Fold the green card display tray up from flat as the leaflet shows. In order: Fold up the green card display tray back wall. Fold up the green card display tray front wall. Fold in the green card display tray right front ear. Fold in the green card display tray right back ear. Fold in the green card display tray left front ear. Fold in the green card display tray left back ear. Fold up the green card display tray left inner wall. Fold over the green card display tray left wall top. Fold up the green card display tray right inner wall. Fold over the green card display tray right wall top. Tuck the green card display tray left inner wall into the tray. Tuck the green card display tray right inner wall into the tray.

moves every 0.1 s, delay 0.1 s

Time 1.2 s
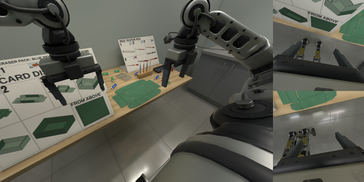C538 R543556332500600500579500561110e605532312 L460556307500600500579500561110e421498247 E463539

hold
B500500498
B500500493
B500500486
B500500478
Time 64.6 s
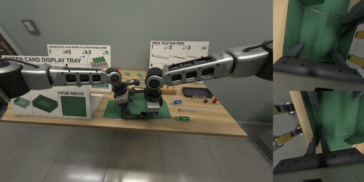C539 R520599317500600500499500600018e586521301 L496606333532595500500500400091e418536298 E500540

R492490522499500511540 L499477501
R490498525499500513534 L500461502e498478498
R490499525500500514500 L498460503501499501460
R490499525501501514500 L489476513503499507460
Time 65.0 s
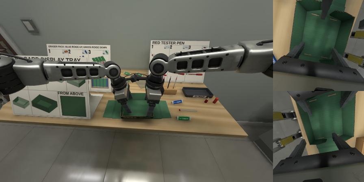C540 R517591324487599499499501600092e590522299 L496596333531595500500500400091e417531297 E500540

R491502524501501512500e505513500 L479494524504500513460
R494521515500500508500e500514502 L475501530505500515460
R498538505 L475501530506500515460
R500536500 L475500530506500515484
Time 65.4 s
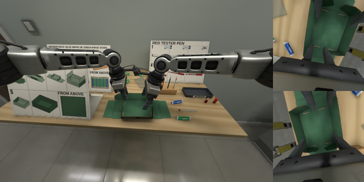C540 R513594333470595499499501600092e591528299 L488591342516599506501506400016e421525298 E500540

R500523499 L475499529506499515500
R500518499 L475500529506499516500
R500516499 L477500527506500515500
R501513499 L486503517504500509500
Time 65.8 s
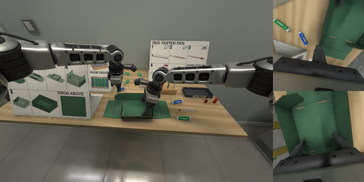C539 R513606334469595500499500600091e590534300 L476590355492599514499514401000e428523300 E500540

L495507507
R501513499 L499507502
L500504501
hold
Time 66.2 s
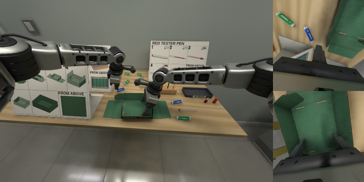C539 R513606334468595500499500600091e590535300 L473592360484597517498517402000e430524301 E500540

hold
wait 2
L501501502
L501502502
hold
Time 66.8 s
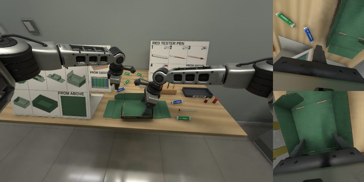C539 R513606334469595500499500600091e590535300 L473592360484597518498517402000e430524301 E500540

hold
hold
L500519501e502505501
L499535499499500500540e503514503
L499528491495499500540e501512502
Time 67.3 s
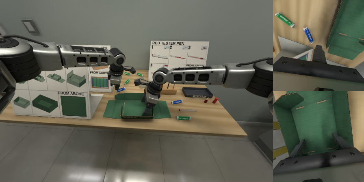C539 R513606334468595500499500600091e590535300 L473595360485597518498518402000e431525302 E500540

L500511484491498500529
L503505481490499498500
L505504483492499496500
L508502489494499496500
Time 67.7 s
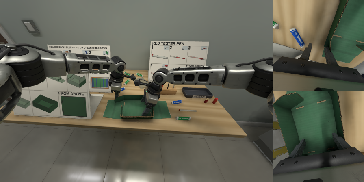C539 R512606334468595500499500600091e590535300 L473603354486599507500507400043e431529302 E500540

L513501495495500496500
L518500499497500495500
L521501501499500495500
L526502501500500495500
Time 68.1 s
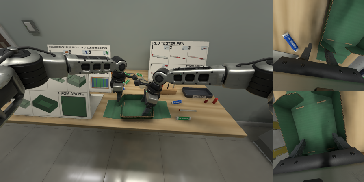C539 R513606334469595500499500600091e590535300 L479603350493600500501500400044e432531303 E500540

L528502502500500494500e514502503
L518501502
L506501501
L501501501
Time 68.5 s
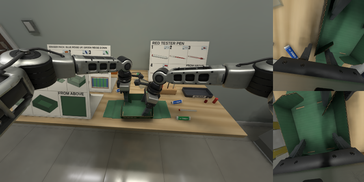C539 R512606334468595500499500600091e590535300 L489603350499600500500500400044e437531304 E500540

L500501501500500499466
hold
hold
hold
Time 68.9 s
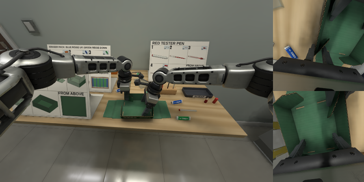C539 R513606334469595500499500600091e590535300 L489602350500600500500500400010e436531304 E500540

L500502502500500500497
hold
L499498503500499500512
L499480503
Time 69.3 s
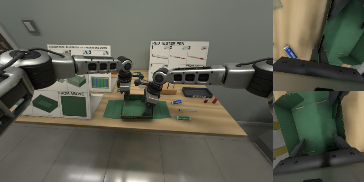C539 R513606334469595500499500600091e590535301 L489603350500600500500500400006e436532304 E500540

L499463502501499501500
L495473499502493502500
L490492497503486503500
L487501497504484504500e492490497
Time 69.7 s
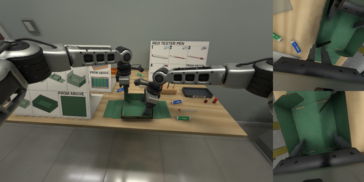C539 R512606334468595500499500600091e590535300 L488592350499600501505501400018e434526303 E500540

L488502496504484504500
L488501495503483503500
L488502496503483503500
L487501496503484504500
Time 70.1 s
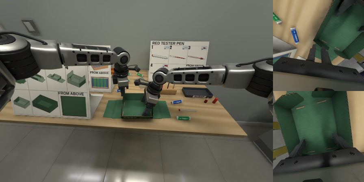C539 R512606334468595500499500600091e590535300 L483592347492600506530508405018e431522301 E500540

L487501495503484504482
L488501496504483504500
L488501496504483504500e497492497
L487501495503484504500e497492497
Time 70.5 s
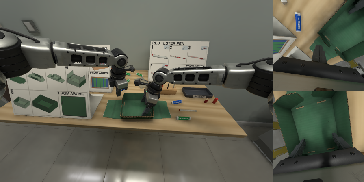C539 R513606334469595500499500600091e590535300 L477592345485598509553516416000e428520300 E500540

L487501495503484504500e498494498
L488501495503483504500
L488501495503483504500
L487501495504484504500
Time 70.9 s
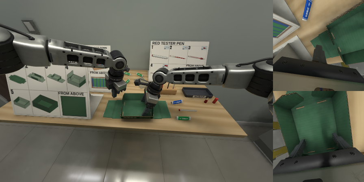C539 R512606334469595500499500600091e590535300 L471592342476597509571524434000e427518299 E500540

L487501495504484504500
L488501495503483504500
L488501495503483504500
L488501494504484504500e499495498
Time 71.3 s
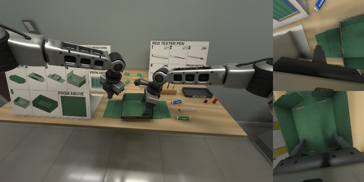C539 R513606334469595500499500600091e590535300 L466592339468594508584532455000e426516298 E500540

L487501494504484503500e499495498
L488501494503484503500
L488500494503483504500
L488501494503483504500
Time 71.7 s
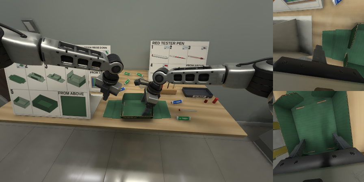C539 R512606334469595500499500600091e590535300 L460591336461592505590539480000e425515297 E500540

L489503495503485504500
L493511498502491502500
L498519500
L499516501
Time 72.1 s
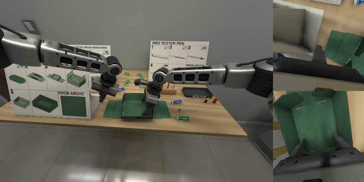C539 R512606334468595500499500600091e590535300 L456593333456590500590544501000e425515298 E500540

L500508501
hold
hold
hold
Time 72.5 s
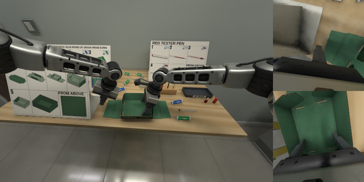C539 R512606334468595500499500600091e590535300 L456597333456590500590544501000e425518298 E500540

L500513501
L501525501e506511505
L501524501e507510505
L502514502
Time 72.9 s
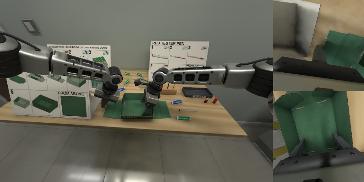C539 R513606334469595500499500600091e590535300 L456604333456590500590544500000e426520299 E500540

L504507501
L506502501
L507502501
L507501501
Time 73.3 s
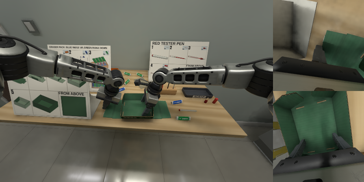C539 R513606334469595500499500600091e590535300 L457606333456590500590544501000e428522300 E500540

L507498501
L507493501
L508489501500500495500
L510488501500500491500
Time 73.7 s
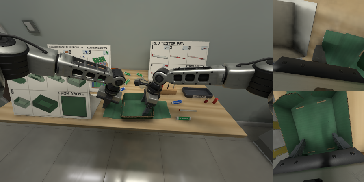C539 R513606334469595500499500600091e591535300 L458604333456590500590544501000e429522300 E500540

L512489501500500487500
L514490501499500483500
L514491501499500482500
L514494501500500483500
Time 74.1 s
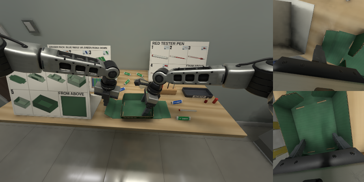C539 R513606334469595500499500600091e590535300 L462599333474596499596526501000e421520297 E500540

L515501501500500489500
L516508501e506502503
L516511501
L512510501
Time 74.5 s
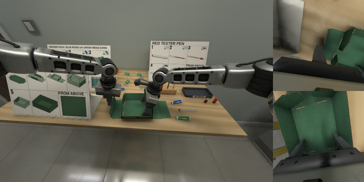C539 R512606334468595500499500600091e590535300 L468599333486599500599514501000e418520296 E500540

L506510501
L502512501
L496514501500500498500
L492514501500500496500
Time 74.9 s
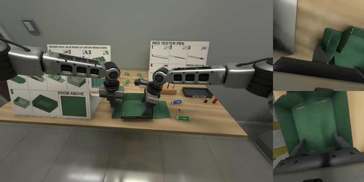C539 R512606334468595500499500600091e590535300 L470603333486599500599514501000e421522298 E500540

L494512501500500495500
L500507501500500496500
L505503501500501497500
L509502501
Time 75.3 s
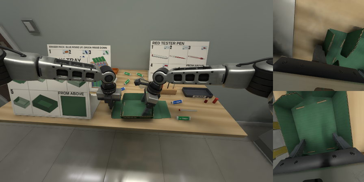C539 R513606334469595500499500600091e590535300 L468607333492600500600508501000e417525296 E500540

L508498501499500500500
L507493501
L508489501500500500500
L510487501500500501500
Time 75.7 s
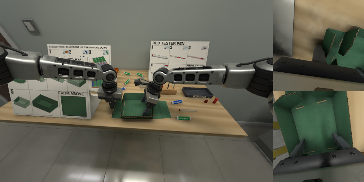C539 R513606334469595500499500600091e591534300 L469605333491600500600509501000e418525297 E500540

L512487501
L514488501500500500500e509491502
L516490501500500500500e512491503
L518492501500500500500
